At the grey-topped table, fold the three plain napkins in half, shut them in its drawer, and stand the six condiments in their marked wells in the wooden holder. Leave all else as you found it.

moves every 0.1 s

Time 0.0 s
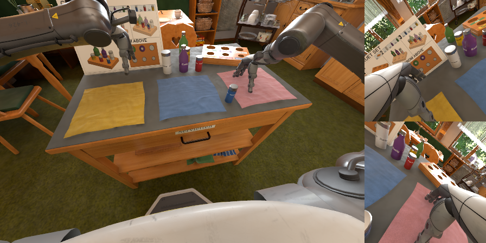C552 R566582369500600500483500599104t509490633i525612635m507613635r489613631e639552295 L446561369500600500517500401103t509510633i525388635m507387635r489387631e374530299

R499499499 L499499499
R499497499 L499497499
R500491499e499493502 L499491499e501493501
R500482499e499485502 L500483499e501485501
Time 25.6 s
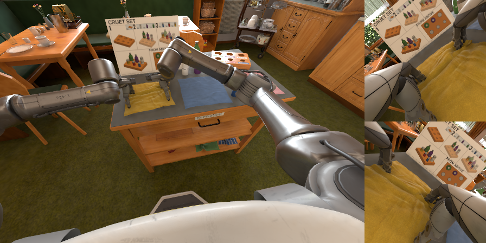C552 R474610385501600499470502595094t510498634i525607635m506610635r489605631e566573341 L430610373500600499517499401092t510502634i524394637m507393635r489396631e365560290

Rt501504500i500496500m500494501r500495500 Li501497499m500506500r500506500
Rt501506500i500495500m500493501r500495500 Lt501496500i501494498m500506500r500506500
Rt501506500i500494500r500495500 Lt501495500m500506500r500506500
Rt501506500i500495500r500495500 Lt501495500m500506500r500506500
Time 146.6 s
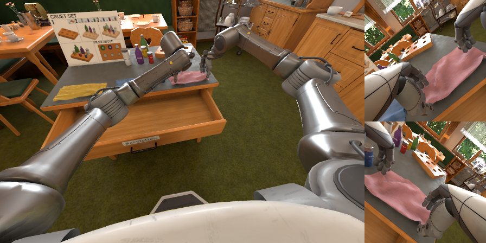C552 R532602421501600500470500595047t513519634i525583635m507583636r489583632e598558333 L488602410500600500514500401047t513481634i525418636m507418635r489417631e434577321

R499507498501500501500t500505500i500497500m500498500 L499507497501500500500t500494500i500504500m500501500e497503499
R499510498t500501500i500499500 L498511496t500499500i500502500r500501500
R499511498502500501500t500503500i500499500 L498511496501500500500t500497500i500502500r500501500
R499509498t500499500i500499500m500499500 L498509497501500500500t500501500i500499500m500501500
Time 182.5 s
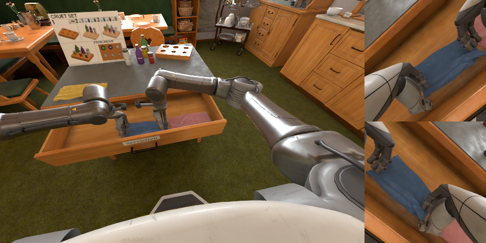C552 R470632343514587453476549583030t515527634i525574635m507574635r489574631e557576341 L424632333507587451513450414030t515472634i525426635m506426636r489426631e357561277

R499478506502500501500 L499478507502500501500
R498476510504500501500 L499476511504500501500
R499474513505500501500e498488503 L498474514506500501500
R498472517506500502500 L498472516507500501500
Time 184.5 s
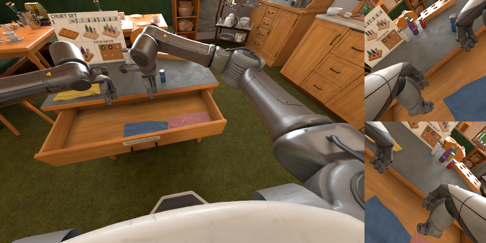C552 R458602373506598481472520594042t514522634i525580635m507580635r489581631e548555344 L412602362503598480514480403039t514477634i525422635m506421635r489421631e356547278

R489498525507500502500 L488498525507500501500
R488498526507500502500 L488498526507500501500
R487499527507500503500 L488499526507500501500
R487499528507500503500 L487499527507500502500
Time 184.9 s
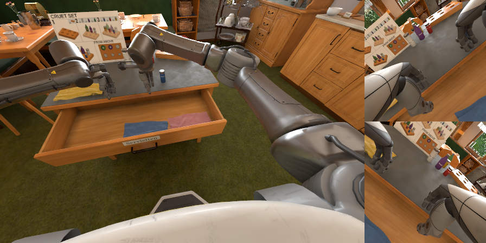C552 R452602384503599489472511595042t514522634i525580635m507580635r489581631e544553344 L406602374502599489514489402039t514477634i525422635m506421635r489421631e358549279

R487499529507500503500 L487499529508500502500
R487498530508500502500e481503497 L487498530508500501500
R487499529508500502500 L487499528507500501500e506505508
R492499518 L492498518505500501500
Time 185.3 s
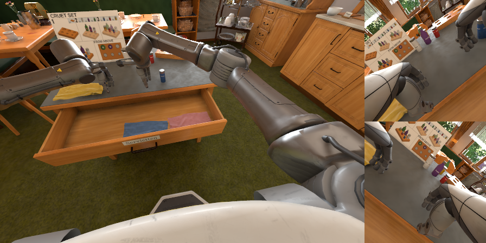C552 R446601397501600499472501596042t514522634i525580635m507581635r489581631e537553343 L400601386500600498514498401039t514477634i525422635m506421635r489421631e360551282

R498499506 L498498506
hold
hold
R501499499
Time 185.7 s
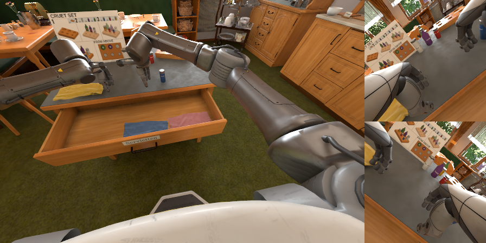C552 R446601398501600500472501596042t514522634i525580635m507581635r489581631e536553343 L400601387500600500514500401039t514477634i525422635m506421635r489421631e360551283

B500506500
B500517500
L499499499 B500530500
B500541500
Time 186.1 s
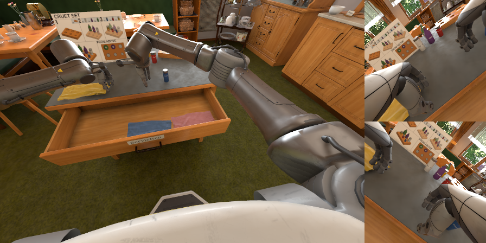C552 R445601397500600500472500596042t514522634i525580635m507581635r489581631e537553343 L400601387500600500514500401039t514477634i525422635m506421635r489421631e361551283

B500551500
B500558500
B500564500
B500567500
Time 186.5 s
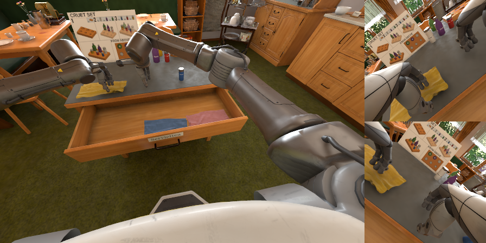C552 R446601397501600500472500596042t514522634i525580635m507581635r489581631e539553343 L400601387500600500514500401039t514477634i525422635m506421635r489421631e363551283

B500567500
B500564501
B500560501
B500554500
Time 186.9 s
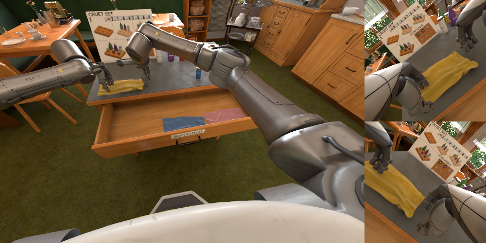C552 R446601398501600500472501596042t514522634i525580635m507581635r489581631e539553343 L400601387500600500514500401039t514477634i525422635m506421635r489421631e363551283

B500545500
B500533500
B500521500
B500509500
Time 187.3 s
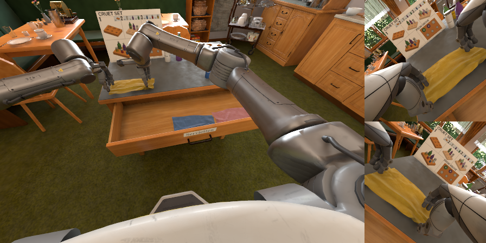C552 R447601398501600500472501596042t514522634i525580635m507581635r489581631e538553343 L401601387500600500514500401039t514477634i525422635m506421635r489421631e362551283

hold
hold
hold
hold
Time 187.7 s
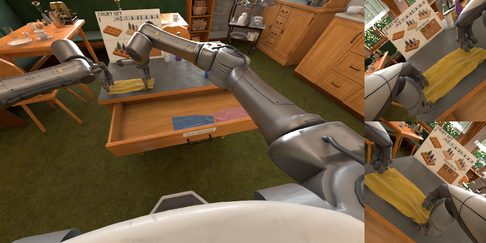C552 R446601398501600500472501596042t514522634i525580635m507581635r489581631e536553343 L400601387500600500514500401039t514477634i525422635m506421635r489421631e360551283

R502505500501500500500t500499500 L501505499501500500500t500501500i500499500m500498500r500499500
R506510501502500501500 L505510500t500502500i500498500r500498500
R508513501 L506513500501500500500
R507511501501500501500 L505511500
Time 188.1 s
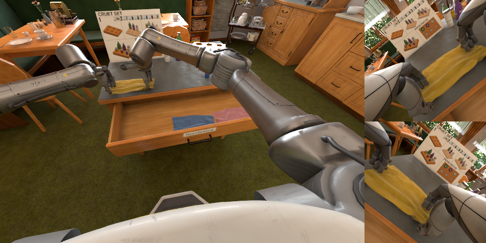C552 R448605398500600501472499596043t514521634i525580635m507581635r489581631e538555343 L401605387500600501514501401043t514479634i525420635m506420635r489419631e360554283

R504508500 L503509500502500500500
R502507499501500501500 L502507499
R502505499 L502506499
R502504499 L502504499
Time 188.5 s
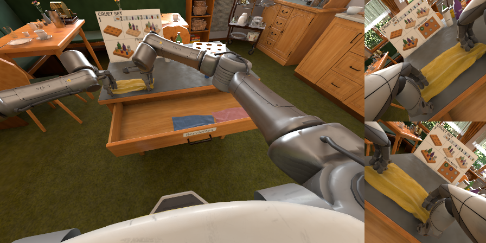C552 R448608399499600502472497596043t514521634i525580635m507581635r489581631e539557343 L402609387500600502514502401043t514479634i525420635m506420635r489419631e360556283

R502503500 L501503500
R501503499 L501503499
R501501499 L501502499
R501500499 L501501499
hold
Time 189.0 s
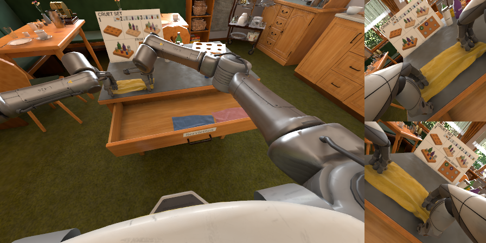C552 R448610399499600502472497596043t514521634i525580635m507581635r489581631e539558343 L402610388500600502514502401043t514479634i525420635m506419635r489419631e360557283

hold
Rt501504500i500497500m500496500r500496500 Lt501497500i500503500m500504500r500503500
Rt501505500i500496500m500495500r500495500 Lt501495500i500505500m500505500r500505500
Ri500496500m500495500r500495500 Lm500505500
Rt501506500i500496500m500495500r500495500 Lt501495500i500505500m500505500r500505500
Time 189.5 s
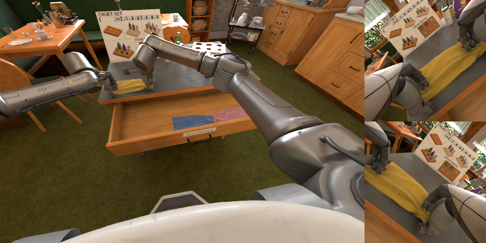C552 R448610399499600502472498596037t514523634i525576635m507576635r489576631e539558343 L402610388500600502514502401037t514478634i525424635m506424635r489423631e360557283

Ri500496500m500495500r500495500 Lt501495500i500505500m500505500r500505500
Rt501506500i500496500m500495500r500495500 Lt501495500i500505500m500505500r500505500
Rt501507500i500496500m500495500r500495500 Lt501494500i500505500m500505500r500505500
Rt501507499i500496500m500495500r500495500 Lt501493500i500505500m500505500r500505500
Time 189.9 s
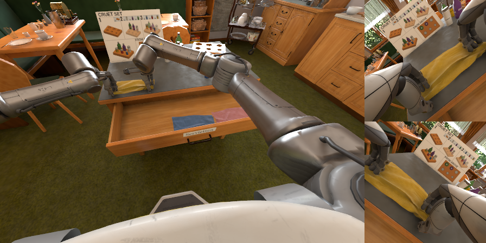C552 R448610399499600502472498596028t514526635i525571635m507570635r489570631e539558343 L402610388500600502514502401030t514476635i525430635m506430636r489429631e360557284

Rt501508499i500496500m500495500r500495500 Lt501493500i500505500m500505500r500505500
Rt501507500i500496500m500495500r500495500 Lt501492500i500505500m500506500r500505500
Rt501505500i500495500m500494500r500495500 Lt502490499i500505500m500506500r500505500
Rt501506500i500495500m500494500r500495500 Lt502489499i500505500m500506500r500505500
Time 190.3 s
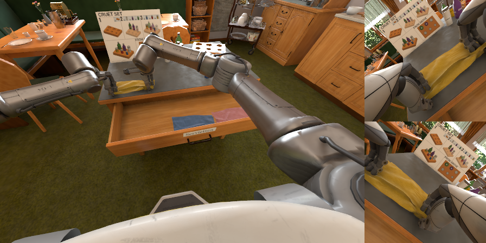C552 R448610399499600502472498596016t515532635i525566635m507563636r489563632e539558343 L402610388500600502514502401019t515472635i525436636m506437636r489436631e360557284

Rt501507499i500495500m500494499r500494500 Lt502490499i500505500m500506500r500505500
Rt501508499i500495500m500494499r500494500 Li500505500m500506500r500505500
Rt501507499i500495500m500495500r500494500 Lt501492500i500506500m500506500r500505500
Rt501507500i500495500m500495500r500494500 Lt501493500i500506500m500506500r500505500
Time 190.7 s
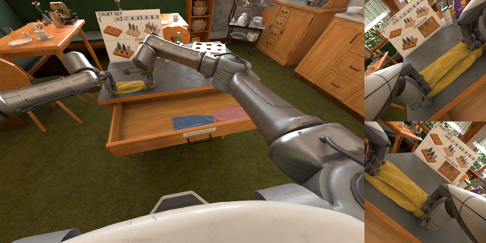C552 R448610399499600502472498596005t516537635i525560636m507556635r489556632e539558343 L402610388500600502514502401005t516465635i525442636m506444636r489442631e360557283

Rt501507500i500494500m500495500r500495500 Lt501492499i500506499m500505499r500505500
Rt501508500i500494500m500495500 Lt502490499i500505499r500505500
Rt502510499i500493499 Lt502490499
Rt502518495i498491497m499494498 Lt501493498
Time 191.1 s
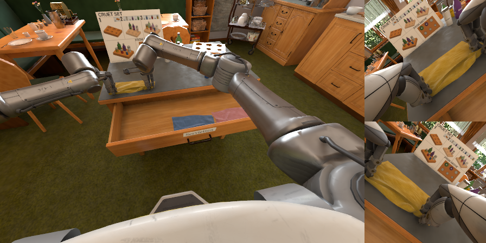C552 R448609399499600502472497596001t516538637i526556636m507554637r489551632e539558344 L402609388500600502514502401000t516462636i525447635m506448636r489448631e360557284

Rt504531488i496484494m499490495 Lt502481494i498508497m500505498
Rt505540482i494479491m499487493 Lt504470488i496514494m499508496
Rt505540482 Lt505461483i494517492m499510495
Rt505540482 Lt505462483i493516492m499510494
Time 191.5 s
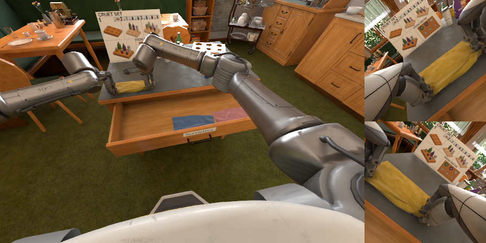C552 R448609399499600503472497596000t516538636i526554635m509554637r489552632e539558343 L402610388500600502514502401000t517460635i528450634m505449635r489449631e360557284

Rt505540482 Lt505464484i492515493
Rt505540482 Lt504465483i493516492m501508495
Rt505540482 Lt504465484
Rt505540482 Lt504466484i494519491
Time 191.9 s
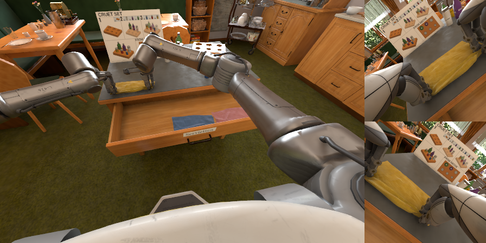C552 R448609399499600503472497596000t516538636i526554635m509554637r489552632e539558343 L402610388500600502514502401000t517458635i525446636m504450634r489449631e360557284

Rt505540482 Lt504466484
Rt505540482 Lt504466484
Rt505540482 Lt504466484
Rt505540482 L500500499t504466484
R501499499t505540482 L500498499t504466484
R501496499t505540482 L500495499t504466484
R501494499t505540482m496487493 L501493500t504466484
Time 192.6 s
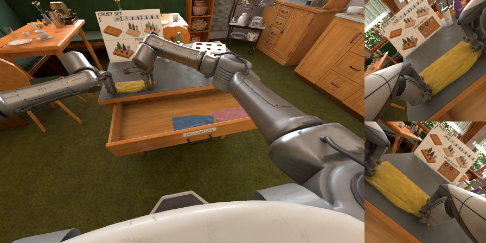C552 R448609399499600502472498596000t516538636i525553635m509555637r489552632e539557343 L402609387500600502514502401000t517458635i525446636m504450634r489449631e360557283

R501491499t505540482 L501490499t504466484
R501489498t505540482 L502488498t504466484
R501487498t505540482 L502487498t504466484
R502487497t505540482 L501487498t504466484
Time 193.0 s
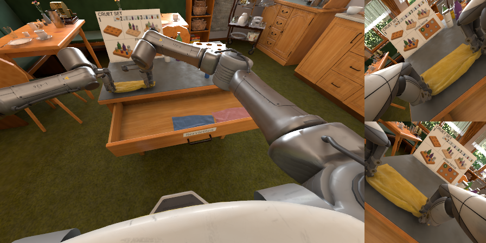C552 R448605398499600502472497596000t516539636i526553635m504555637r489551632e539555343 L402605387500600502514502401000t517458635i525446636m504450634r489449631e360555283

R502485497t505540482 L501485497t504466484
R502484496t505540482 L501483495t504466484
R501482495t505540482 L502482495t504466484
R502481494t505540482 L502481495t504466484
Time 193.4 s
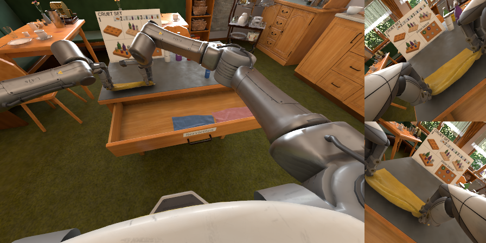C552 R449599397499600503472497596000t516539636i526553636m504555637r489551632e540552344 L402599386500600503514502401000t517458635i525446636m504450634r489449631e359552282

R501484495t505540482 L502484496t504466484
R501491497t505540482e498498500 L501491497t504466484e501493502
Rt505540482e497503499 Lt504466484
Rt505540482 Lt504466484e501500503
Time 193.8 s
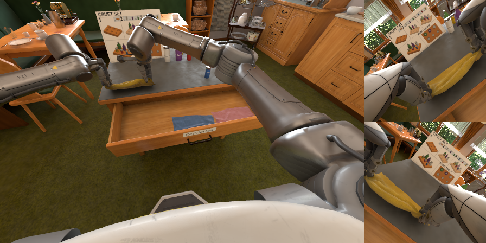C552 R449596396499600502472497596000t516539636i526553636m504555637r489551632e541551344 L402596385500600502514502401000t517458635i525446636m504450634r489449631e359549282

Rt505540482 Lt504466484
Rt505540482 Lt504466484
Rt505540482 Lt504466484
Rt505540482 Lt504466484
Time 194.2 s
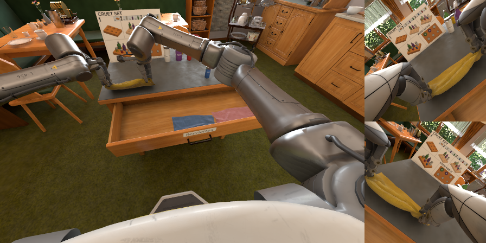C552 R449595396499600502472497596000t516539636i526553636m504555637r489551632e540551344 L402595385500600502514502401000t517458635i525446636m504450634r489449631e359549281

R502498498t505540482 L502497498t504466484
R503491492t505540482 L503491492t504466484
R505484485499500499500t505540482 L504483485499499500500t504466484
R506480481t505540482 L506480481t504466484
